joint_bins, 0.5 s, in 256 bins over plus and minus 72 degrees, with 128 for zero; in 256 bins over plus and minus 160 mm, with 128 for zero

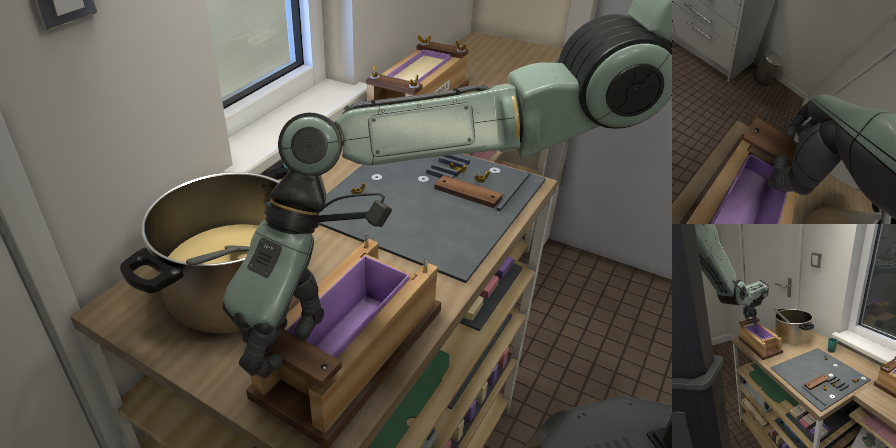R joints 11 32 53 28 -67 -56, 715 -29 116, -9 -3 -100, 78 62 -8, 20, tips 22 29 129, 23 83 130, 8 54 77, -14 51 67. Torso joints 802. Base. Camera 757 498 703, -17 -78 -60, -97 24 -4

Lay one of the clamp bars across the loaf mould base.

128 129 122 129 132 126 13 128 128 128 128 128 128 128 128 128 128 128 128 128 128 128 128
